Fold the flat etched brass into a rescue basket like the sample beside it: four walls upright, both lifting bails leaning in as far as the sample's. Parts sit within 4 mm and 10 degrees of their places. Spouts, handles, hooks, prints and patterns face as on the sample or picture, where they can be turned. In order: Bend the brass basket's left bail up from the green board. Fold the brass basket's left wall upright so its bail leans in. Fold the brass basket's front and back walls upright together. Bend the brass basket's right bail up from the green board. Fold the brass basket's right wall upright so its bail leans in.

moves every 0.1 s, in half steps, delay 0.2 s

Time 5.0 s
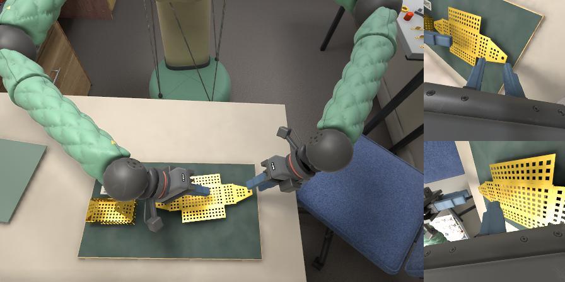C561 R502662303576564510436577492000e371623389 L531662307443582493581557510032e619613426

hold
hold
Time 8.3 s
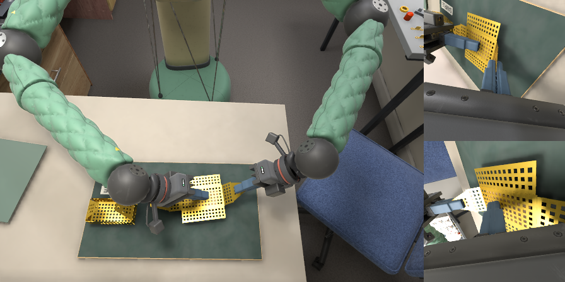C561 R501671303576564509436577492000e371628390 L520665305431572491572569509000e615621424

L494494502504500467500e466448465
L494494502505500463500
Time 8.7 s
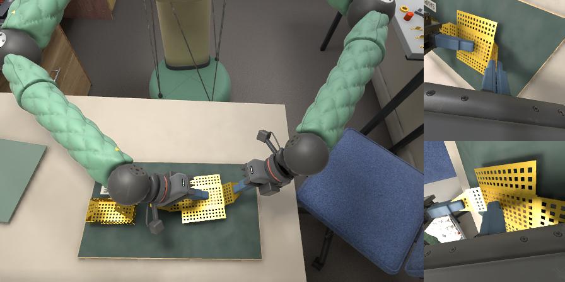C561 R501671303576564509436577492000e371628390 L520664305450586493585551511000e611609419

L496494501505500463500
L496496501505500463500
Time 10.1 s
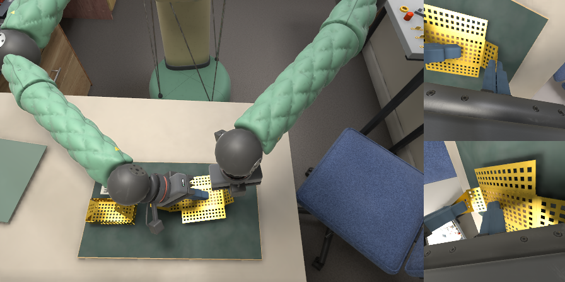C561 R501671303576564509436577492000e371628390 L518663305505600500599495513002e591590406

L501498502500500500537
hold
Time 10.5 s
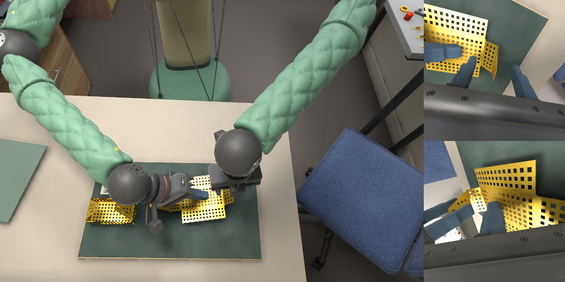C561 R501671303576564509436577492000e371628390 L518663305505600500599495513061e590590406

L494500502498500520500
L485504500496500539500
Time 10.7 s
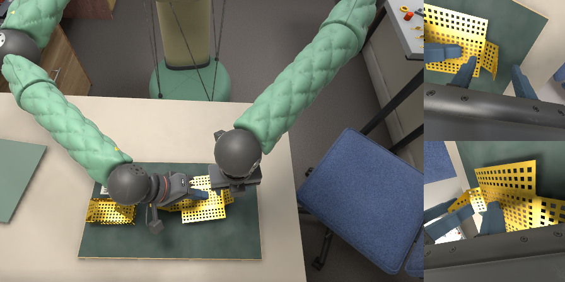C561 R501671303576564509436577492000e371628390 L517663305504600500599496513061e591590406

L472512498493500557500e536574520
L468510498491500564500
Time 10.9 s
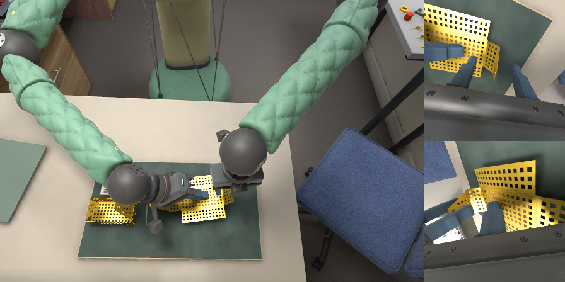C561 R501671303576564509436577492000e371628390 L516664305491600499599509513061e595595408

L474494498492500559500
L484480501493500549500
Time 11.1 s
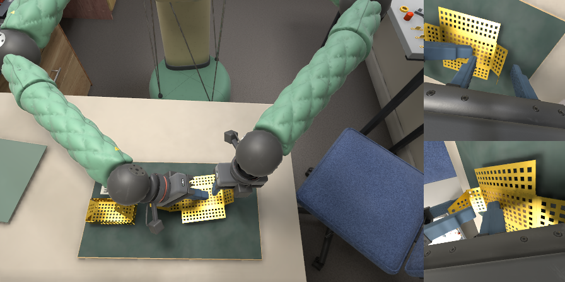C561 R501671303576564509436577492000e371628390 L512665304468595496594532512061e601602412

L485476500495500535500
L484480501497500524500
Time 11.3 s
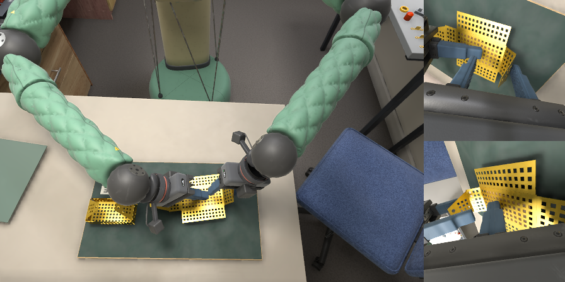C561 R501671303576564509436577492000e371628390 L511664304452587494587549511061e605609415

L483486499498500513500
L485492500498500507500
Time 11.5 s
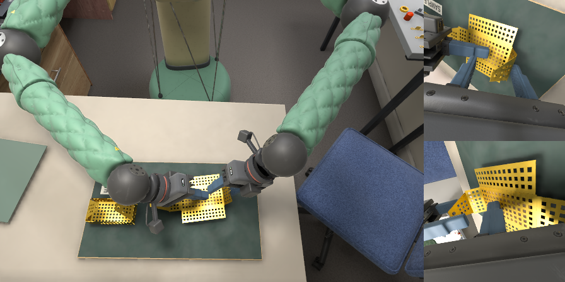C561 R501671303576564509436577492000e371628390 L509662304444583493582556511061e606612416

L485494500
L490494501
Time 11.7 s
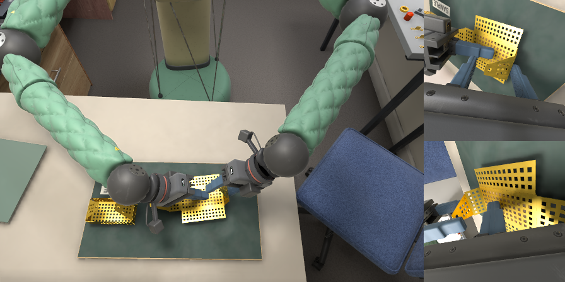C561 R501671303576564509436577492000e371628390 L508661303442581492580559510061e606613417

L494494502
L501490502
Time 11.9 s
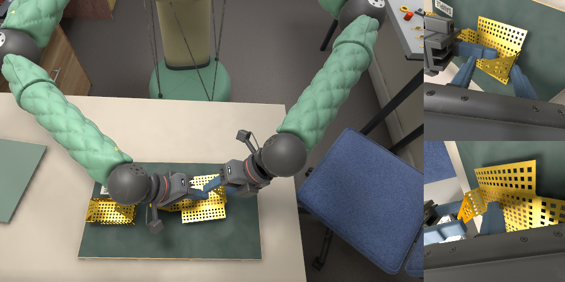C561 R501671303576564509436577492000e371628390 L506661303442581492580559510061e605613416

L505484503e490496495
L514478504503498501500
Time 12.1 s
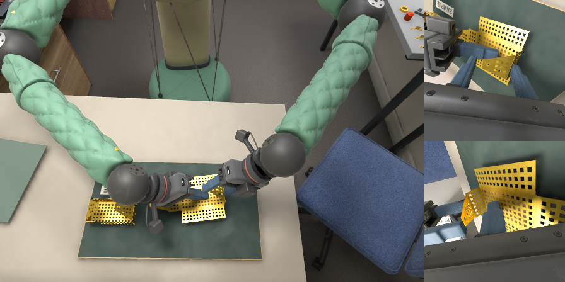C561 R501671303576564509436577492000e371628390 L506661303442581492580559510061e605613416

L532474507507492502500
L547476508513482502500
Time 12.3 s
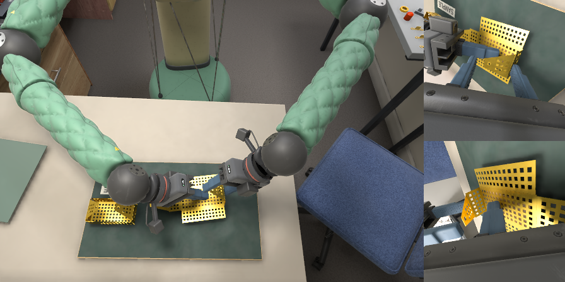C561 R501671303576564509436577492000e371628390 L507659304442581492580559511061e606611416

L557486509527462504500
L557504509539444504500e516498510
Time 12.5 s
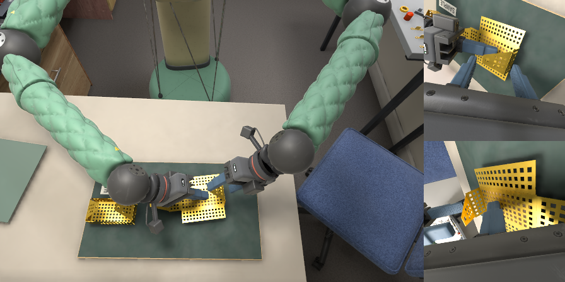C561 R501671303576564509436577492000e371628390 L512656304441581492579559519061e609610418

L547526508552428506500e508502506
L529544505559418508500e497506499
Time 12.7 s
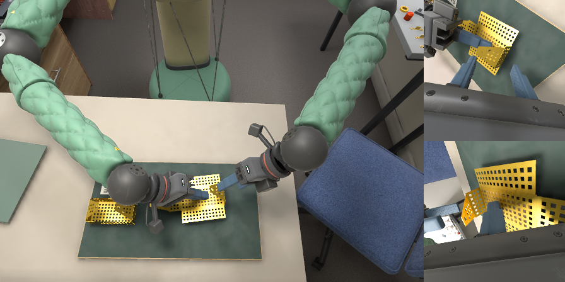C561 R501671303576564509436577492000e371628390 L518657305442581492572556542061e613609420

L505554503563414507500
L492550501563412507500
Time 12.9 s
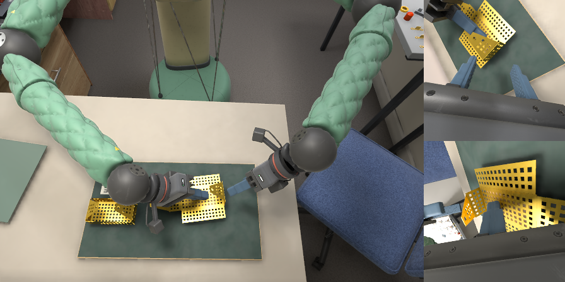C561 R501671303576564509436577492000e371628390 L521661305441581492553545571061e614609421

L481540500555422507500
L481532500546434506500e471508482
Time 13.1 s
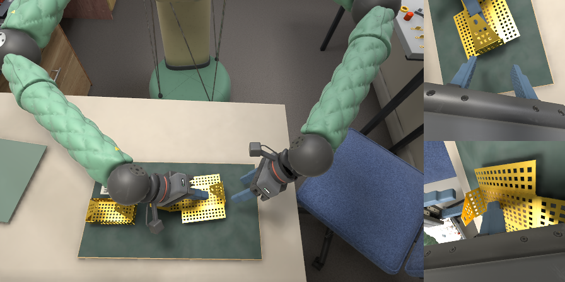C561 R501671303576564509436577492000e371628390 L521667305442581493526527593061e613609421

L485518500533454504500
L490506501521470501500
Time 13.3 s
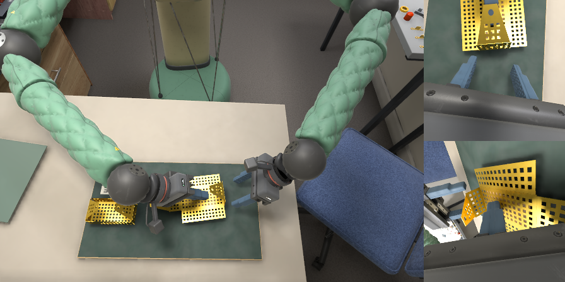C561 R501671303576564509436577492000e371628390 L519671305442581492501510599061e612610420

L497504503511486501500
hold
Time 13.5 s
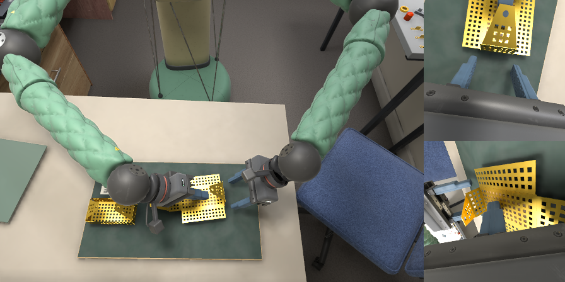C561 R501671303576564509436577492000e371628390 L518672305442581493489501599061e611609419

hold
hold
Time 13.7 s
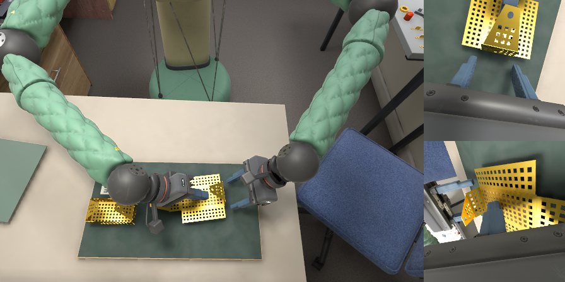C561 R501671303576564509436577492000e371628390 L518673305442581493487500599061e611609419

R501504504 L492502502500500500532
R501508504 L486506502
R501510502 L484508501497500499500
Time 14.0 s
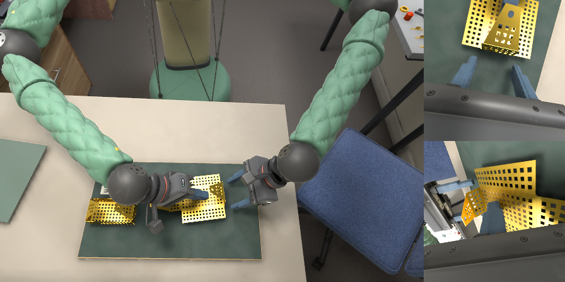C561 R501671303576564509436577492000e371628390 L518673305442581493487500599061e611609419

R501512502 L484506501
L485502500500500500500
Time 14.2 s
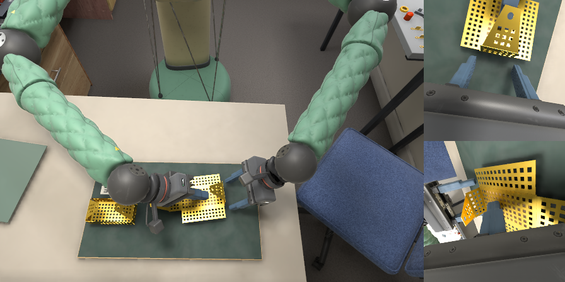C561 R501671303576564509436577491000e371628390 L516674305442581493487500599084e610610419

L487500500
L491496499
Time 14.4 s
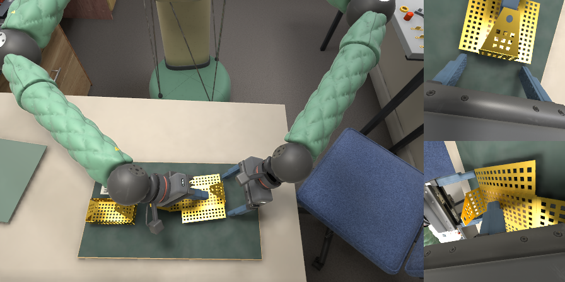C561 R501671303576564509437577492000e372628390 L514675305442581492487501599093e609610418

L494490500
L494480500
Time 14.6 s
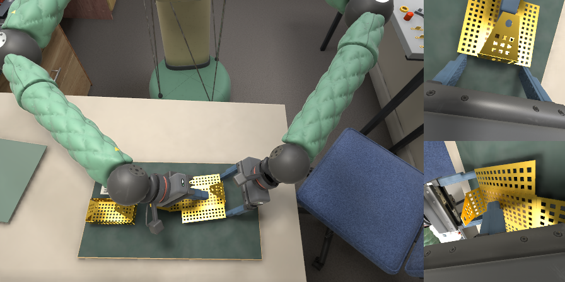C561 R501671303576564509437577492000e372628390 L513675305442581492487500599093e608610418

L494468502
L494460502
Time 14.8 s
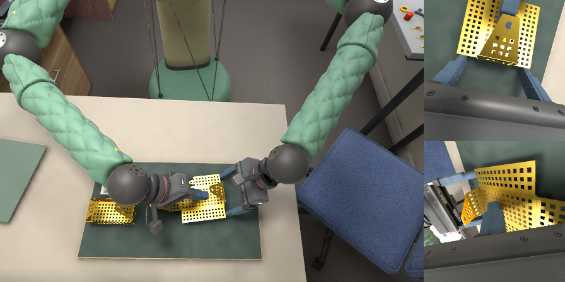C561 R501671303576564509437577492000e371628390 L513675305442581493487500599093e608610417

L494458502
L494464502e486490490
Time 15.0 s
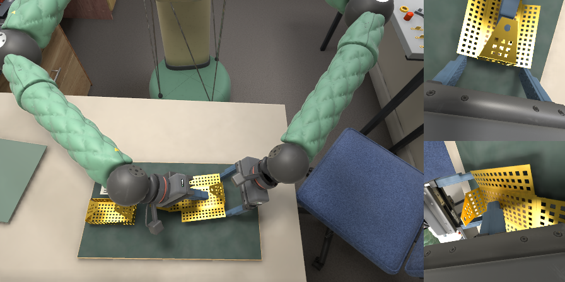C561 R501671303576564509437577492000e371628390 L513672305443582493487500599093e609608417

L494470502
L496480501
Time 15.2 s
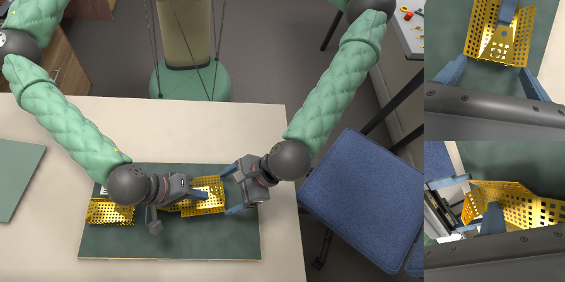C561 R501671303576564509437577492000e371628390 L512669305442581492487500599093e609606417

L499492503
hold
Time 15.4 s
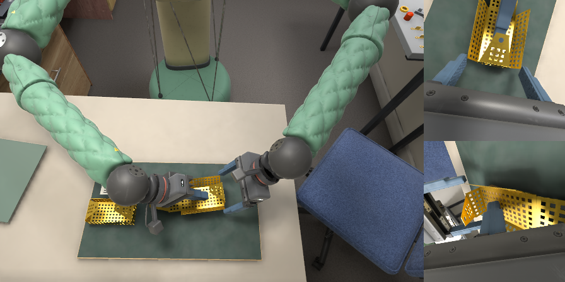C561 R501671303576564509437577492000e372628390 L512666305442581492487500599093e609605417

hold
hold
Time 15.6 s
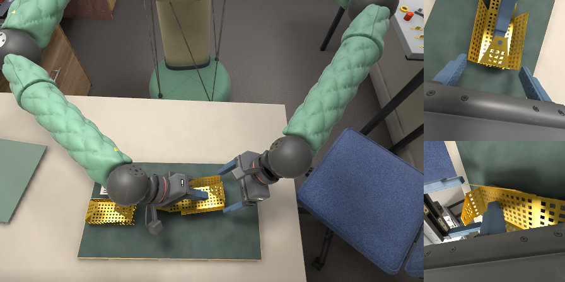C561 R501671303576564509437577492000e371628390 L512666305442581492487500599093e609605417

hold
hold
L501498502
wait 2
L489500499499500504500
L478502497499500511500
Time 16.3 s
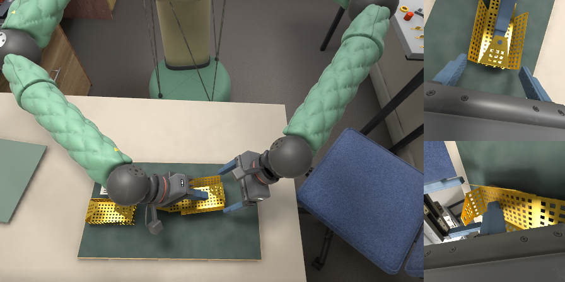C561 R501671303576564509437577492000e372628390 L512666305442581492487500599093e609605417

L461510496497500518500
L450514495495498525500
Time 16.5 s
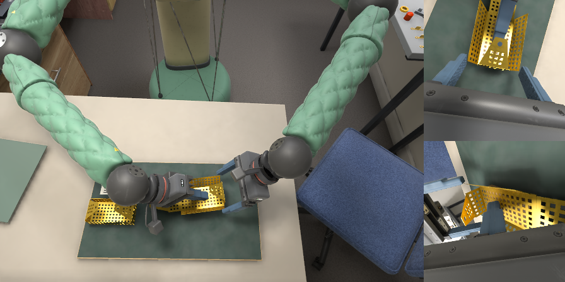C561 R501671303576564509437577492000e372628390 L509666304439579492487500599093e608607417

L448520494495498525500
L456518493497500522500
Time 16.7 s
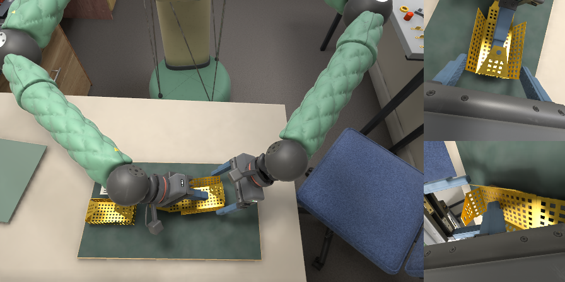C561 R501671303576564509437577492000e372628390 L504668304433573491487500599093e607613417

L468512498499500515500
L481508500499500509500
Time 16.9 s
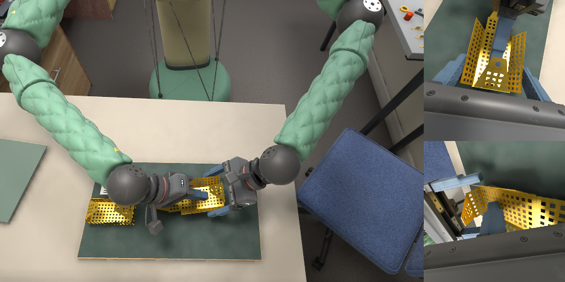C561 R501671303576564509437577492000e372628390 L499670303427568490487500599093e604619417

hold
L498498501499500503500
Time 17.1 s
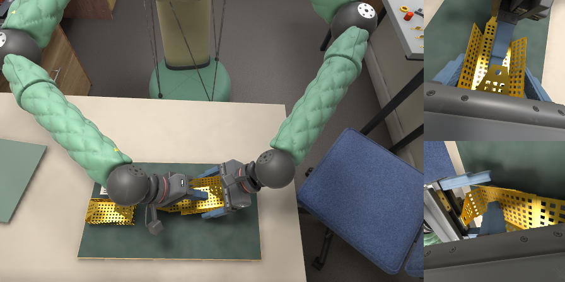C561 R501671303576564509437577492000e372628390 L497671302425565490487500599093e603621417

hold
hold
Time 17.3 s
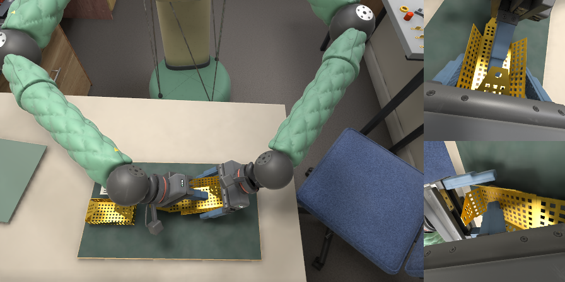C561 R501671303576564509437577492000e371628390 L497672302424564490487500599093e603622417

R504510505 L501496502500498500464
R504508505 Le487500492
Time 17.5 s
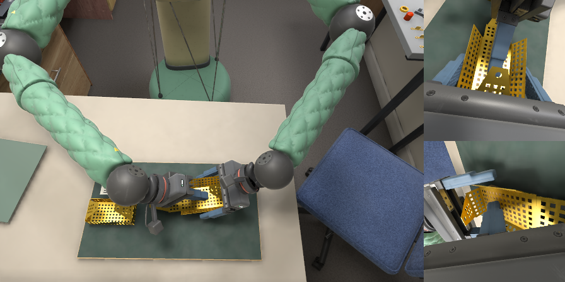C561 R501671303576564509437577492000e371628390 L497672302424564490487500599093e603622417

R504504505 L501498502
R504500505
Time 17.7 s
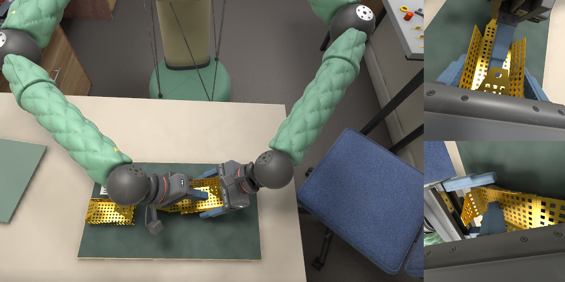C561 R501671303576564509437577492000e371628390 L497671302424564489486500599065e603621417

R504494505 L499498503
R499486504
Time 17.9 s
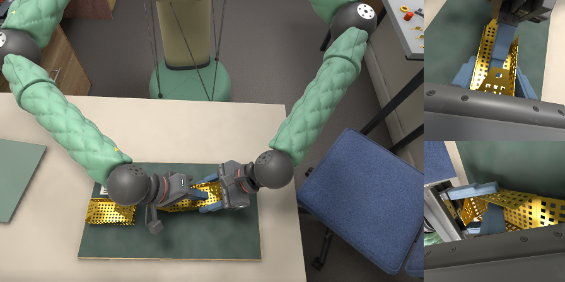C561 R501671303576564509436577492000e371628390 L497671302424564489486500599059e604621417

R486472502499500509500
R465462497497500516500
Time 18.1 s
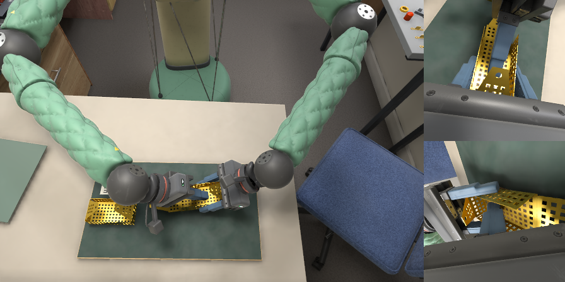C561 R501670303576564509436576492000e371627390 L497671302424564489486500599059e604621417

R436458491496498527500e492438488
R410466489496498533500
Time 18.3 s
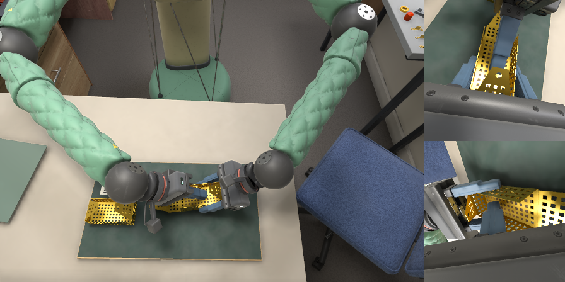C561 R498666302572569508432573491000e369623389 L497671302424564489486500599059e604621417

R395474486495500537500
R393492486496500539500
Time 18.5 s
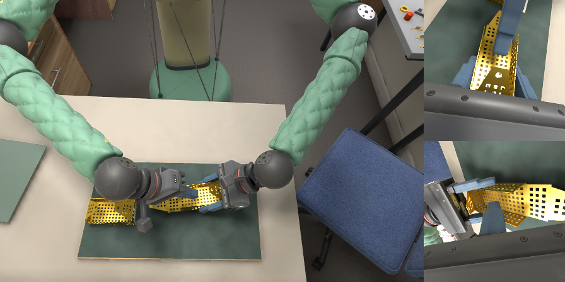C561 R489663301564577508424564489000e365615389 L497671302424564489486500599059e604621417

R408502488497500535500
R426508492498498526500
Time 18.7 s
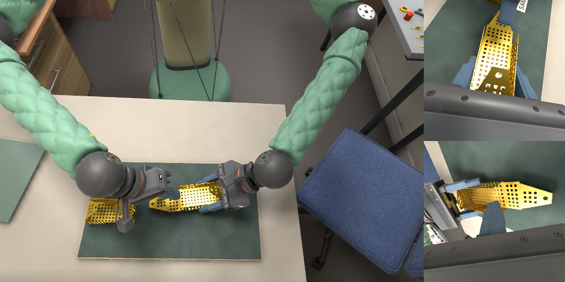C561 R477662299553585506416553489000e362609390 L497671302424564489486500599059e604621417

R448510496498498520500
R470506497498500513500
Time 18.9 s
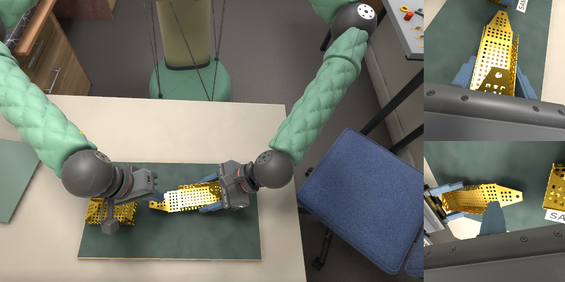C561 R469663298544590506411544488000e360606390 L497671302424564489486500599059e604621417

R487502500
hold
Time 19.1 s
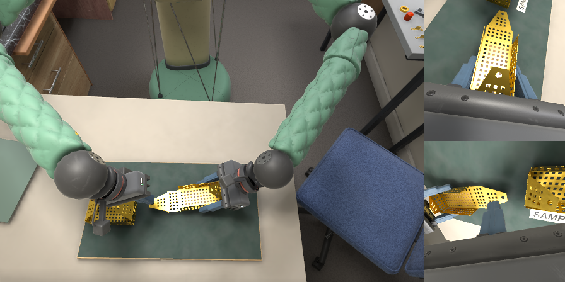C561 R465664298540592505409540487000e359605390 L496671302424564489486500599059e604621417

hold
hold
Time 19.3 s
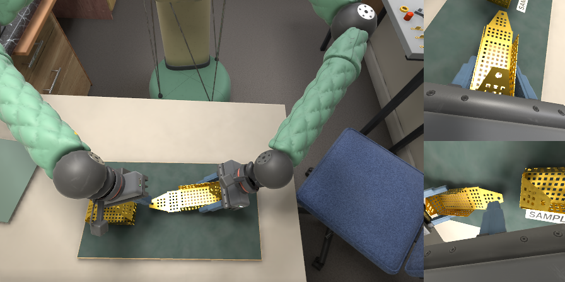C561 R465664298539592505409539487000e359605390 L496671302424564489486500599059e604621417

hold
hold
R505498503
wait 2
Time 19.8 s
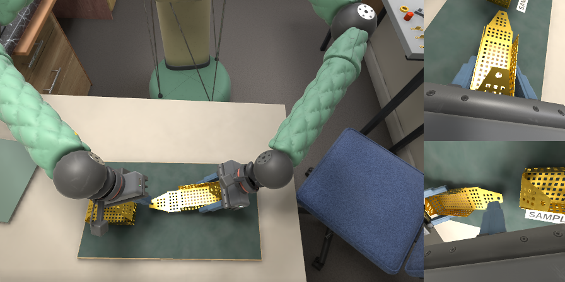C561 R465665298539592505409539487000e359605390 L496671302424564489486500599059e604621417

hold
R501504502500500500534
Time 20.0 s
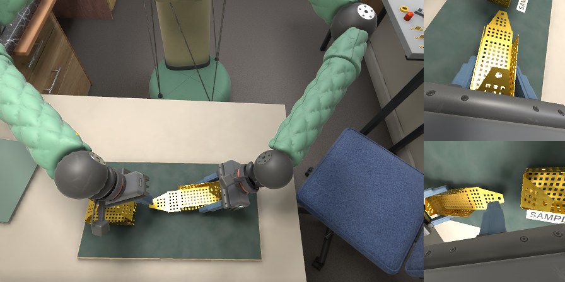C561 R465665298539592505409539487000e359605390 L496671302424564489486500599059e604621417

R503510501
R505520503
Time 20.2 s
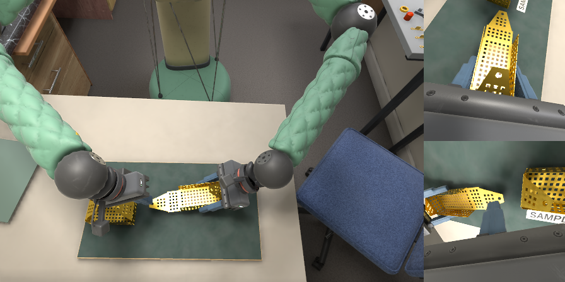C561 R465665298539592505409539487000e359605390 L496671302424564489486500599059e604621417

R507524502
R505528503e526514489
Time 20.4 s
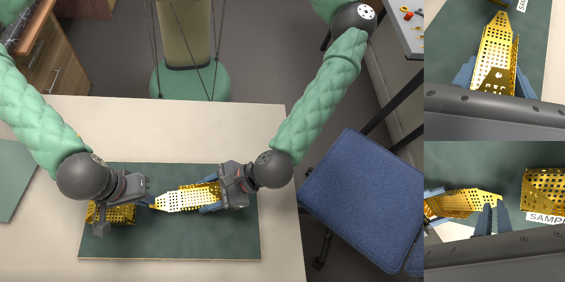C561 R465667298539592505409539487032e360606390 L496671302424564489486500599059e604621417

R506524504e526516489
R508514504
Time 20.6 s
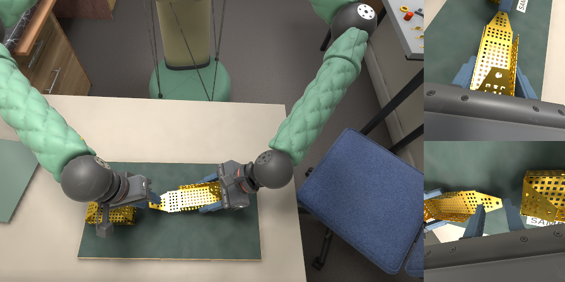C561 R466671298539592505409539487034e360607390 L496671302424564489486500599059e604621417

R509508503
R511500503
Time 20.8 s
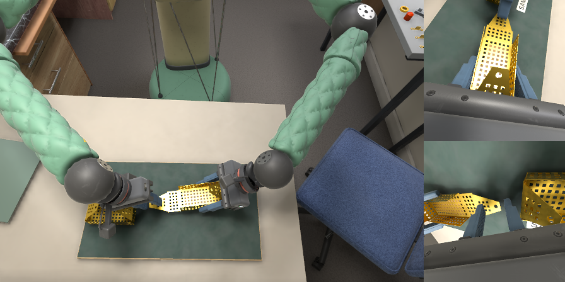C561 R466673298539592505409539487034e361608390 L496671302424564489486500599059e604621417

R512494505
R508486504500500494500
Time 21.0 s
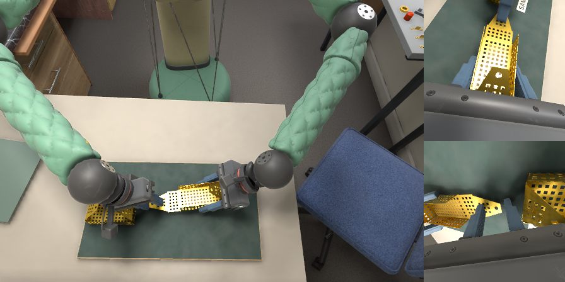C561 R467674298539592505409539487034e361608390 L496671302424564489486500599059e604621417

R505478503503500489500
R505466503502500480500
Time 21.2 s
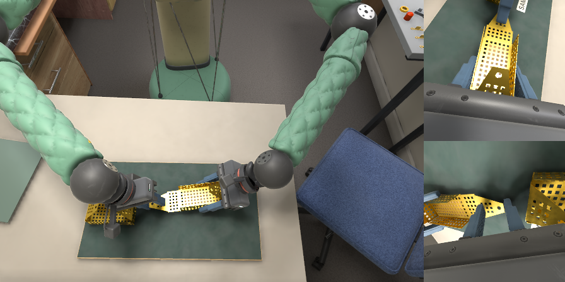C561 R468673298540591505409541487034e361608390 L497671302424564489486500599059e604621417

R511456503502500474500
R519454506505500469500
